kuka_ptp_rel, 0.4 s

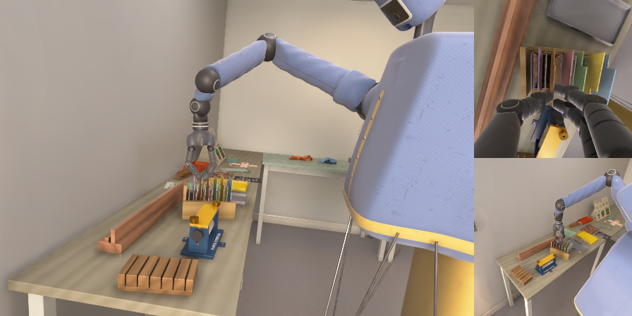R joints 120 24 -127 112 -62 20 -35, 690 -112 171, -8 -4 -100, -89 -45 9, 0, tips 0 -11 176, 15 9 178, -15 9 178. Torso joints 706. Camera 299 844 428, 25 -95 -17, -96 -27 9

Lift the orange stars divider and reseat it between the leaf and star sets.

PTP_REL {A1 -0.67, A2 -0.08, A3 -0.16, A4 -0.22, A5 0.15, A6 -0.45, A7 -0.15}
